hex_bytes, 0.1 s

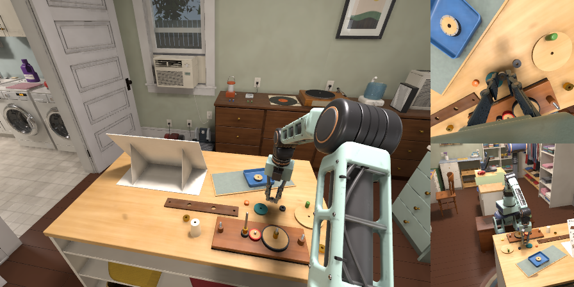R 237 614 588, -1 100 1, 91 1 -42, 22. Base. Camera 684, 0 52 85, 100 0 0

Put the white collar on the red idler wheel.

6FC8057707F87F0A12E9A800800800
